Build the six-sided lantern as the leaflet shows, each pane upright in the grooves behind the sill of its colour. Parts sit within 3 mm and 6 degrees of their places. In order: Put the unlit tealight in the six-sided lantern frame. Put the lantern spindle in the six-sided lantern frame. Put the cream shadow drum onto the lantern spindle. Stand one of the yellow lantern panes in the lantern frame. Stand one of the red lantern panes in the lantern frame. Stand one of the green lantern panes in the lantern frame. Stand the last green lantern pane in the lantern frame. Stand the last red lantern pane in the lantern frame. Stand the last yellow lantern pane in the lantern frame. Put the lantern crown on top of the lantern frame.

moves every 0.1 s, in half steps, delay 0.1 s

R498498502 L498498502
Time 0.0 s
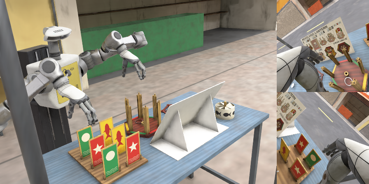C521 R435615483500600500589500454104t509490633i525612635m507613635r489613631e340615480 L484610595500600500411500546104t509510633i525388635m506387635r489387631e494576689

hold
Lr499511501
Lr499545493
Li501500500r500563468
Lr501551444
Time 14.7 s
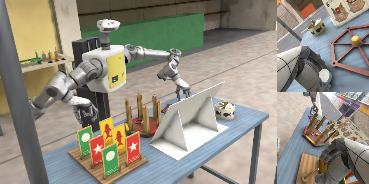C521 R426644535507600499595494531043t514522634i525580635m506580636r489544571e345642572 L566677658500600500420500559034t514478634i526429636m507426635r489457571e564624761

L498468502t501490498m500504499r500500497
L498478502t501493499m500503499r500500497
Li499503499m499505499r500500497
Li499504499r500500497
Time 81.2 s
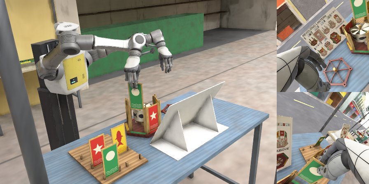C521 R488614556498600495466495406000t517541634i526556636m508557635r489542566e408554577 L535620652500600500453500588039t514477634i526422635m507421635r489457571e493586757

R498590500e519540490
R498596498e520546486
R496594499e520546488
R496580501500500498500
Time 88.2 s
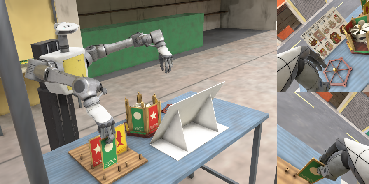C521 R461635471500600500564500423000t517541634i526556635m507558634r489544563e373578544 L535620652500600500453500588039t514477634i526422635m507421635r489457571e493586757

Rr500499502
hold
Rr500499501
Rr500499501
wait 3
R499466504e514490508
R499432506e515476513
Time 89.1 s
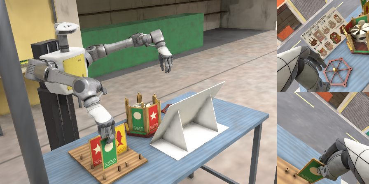C521 R461635471500600500564501423000t517541634i526556635m507558634r489542565e373577544 L535620652500600500453500588039t514477634i526422635m507421635r489457571e493586757

R504406522498504500500e513464516
R509400539500508500500e510460519
R518408562500514500500e504452522
R524426583498518500500
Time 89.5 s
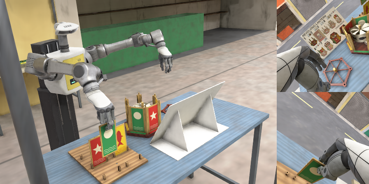C521 R463616476500600500560500420000t517541634i526556635m507558634r489542565e372567548 L535620652500600500453500588039t514477634i526422635m507421635r489457571e493587757

R529446596498522500500
R532462604500524500500
R535474607500526500500e525466524
R535480609500526500500e534466528
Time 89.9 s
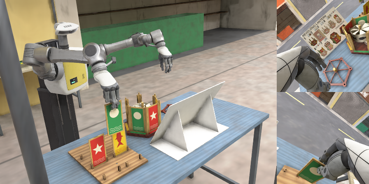C521 R468606493501600499548499413000t517541634i526556635m507558634r489542565e371560550 L535620652500600500453500588039t514477634i526422635m507421635r489457571e493587757

R535482609500526500500e543468533
R536482611500526500500e551472535
R536482611500526500500e558474540
R535482609500526502500e564476545
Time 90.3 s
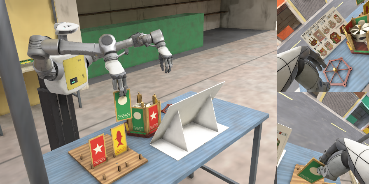C521 R477602519501600498528497404000t517541634i526556635m507558634r489542565e379551559 L535620652500600500453500588039t514477634i526422635m507421635r489457571e493586757

R535484609500526502500e569476552
R535482609500526502500
R533482610500526502500
R535482609500526500500
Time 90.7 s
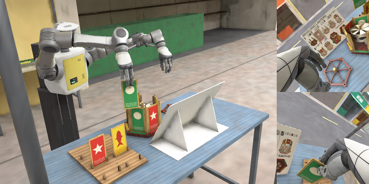C521 R485598542501600497509497400000t517541634i526556635m507558634r489542565e392546570 L535620652500600500453500588039t514477634i526422635m507421635r489457571e493586757

R535484609500526500500e577488573
R535484609500526502500e577492581
R533482610498526502500e577500585
R533484608498526500500e576508587
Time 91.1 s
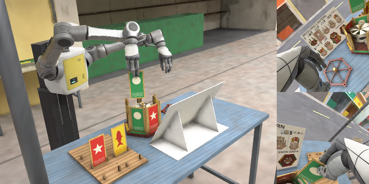C521 R493595565500600497489497401000t517541634i526556635m507558634r489542565e406543585 L535620652500600500453500588039t514477634i526422635m507421635r489457571e493586757

R535488607500526500500e575512596
R532498606500526502500e572514608
R531518598500524500500e566524601
R526538585500520500500e558534589
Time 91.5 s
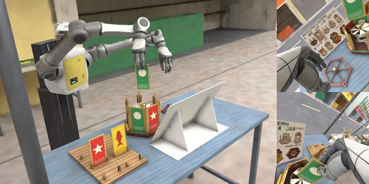C521 R500594588499600496470496405000t517541634i526556635m507558634r489542565e420545606 L536620653500600500453500588039t514477634i526422635m507421635r489457571e493586757

R513552548500512500500e539528556
R501552516e520518519
R494532499500500500500
R493510497
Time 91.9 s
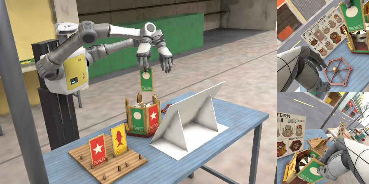C521 R504604597499600496463495407000t517541634i526556635m507558634r489542565e424548613 L536620653500600500453500588039t514477634i526422635m507421635r489457571e493586757

hold
hold
hold
hold
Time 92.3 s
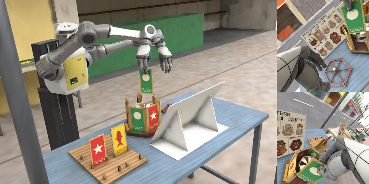C521 R503605597498600496463495407000t517541634i526556635m507558634r489542565e424548613 L536620653500600500453500588039t514477634i526422635m507421635r489457571e493586757

R495500495
R495500495
hold
R496498499
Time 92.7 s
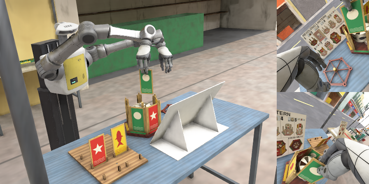C521 R503605596498600496463495407000t517541634i526556635m507558634r489542565e424548612 L536620653500600500453500588039t514477634i526422635m507421635r489457571e493586757

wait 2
R496500499
R496504499
R496508499
R493510497
R493510497
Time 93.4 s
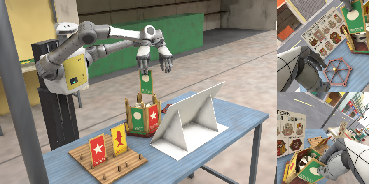C521 R503606596498600496463495407000t517541634i526556635m507558634r489542565e424548612 L536620653500600500453500588039t514477634i526422635m507421635r489457571e493586757

R493508497
hold
R496500499
hold
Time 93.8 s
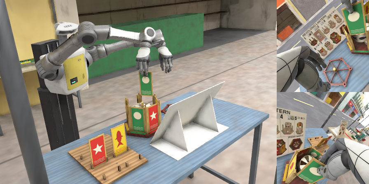C521 R503608596498600496463495407000t517541634i526556635m507558634r489542565e424548611 L536620653500600500453500588039t514477634i526422635m507421635r489457571e493586757

hold
R498524500
R498552502498500500500
R498578502
R498590500e522538496
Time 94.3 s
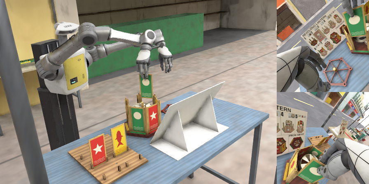C521 R503616596498600495463494407000t517541634i526556635m507558634r489542565e426552610 L535620653500600500453500588039t514477634i526422635m507421635r489457571e493586757

R496596499e524542495
R496592499e523544494
R496578501
R496560499
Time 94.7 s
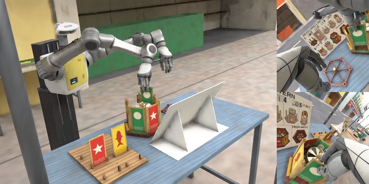C521 R503636596498600495463494407000t517541634i526556635m507558634r489542565e430559608 L536620653500600500453500588039t514477634i526422635m507421635r489457571e493586757

R496532499
hold
hold
hold
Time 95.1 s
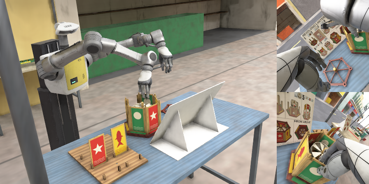C521 R503642596498600495463494407000t517541634i526556635m507558634r489542565e431561608 L536620653500600500453500588039t514477634i526422635m507421635r489457571e493586757

hold
R498504498t501506498i499496498m500498499r500499501
R498510498t500499500i500499500m500499500r500500499
R498510500i500501500m500501500r500501500
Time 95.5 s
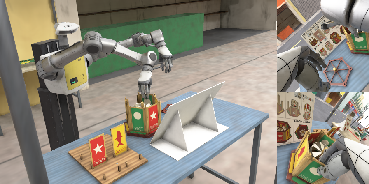C521 R503643596498600495463494407001t517540634i526557635m507558635r489542566e431562608 L536620653500600500453500588039t514477634i526422635m507421635r489457571e493586757

R496506501r500501500
Rt500500499i500501500m500501500
R496494499t500499500i500501500m500501500
R498468498t499495500i500505500m500505500
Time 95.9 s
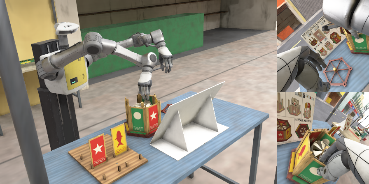C521 R503644596498600495463494407003t517539634i526558636m507559635r489543566e431562608 L536620653500600500453500588039t514477634i526422635m507421635r489457571e493586757

R495440495t499491500i500512500m500509500r500500503
R483424477500494500500t498490501i500513500m500511501r500500504e476460490
R471426453500488500500t499494501r500500504
R456446429502480500500t500498500
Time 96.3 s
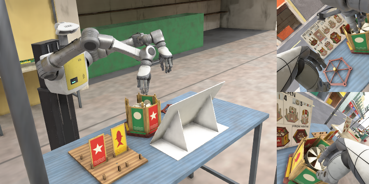C521 R500630592499600494467494406026t515529635i526572636m507571635r489543569e425553604 L536620653500600500453500588039t514477634i526422635m507421635r489457571e493586757

R449476412502474500500r500501502
R445494403502472500500m500501500e434472419
R443502403502472500500e432480421
R443506405502472500500e428490420
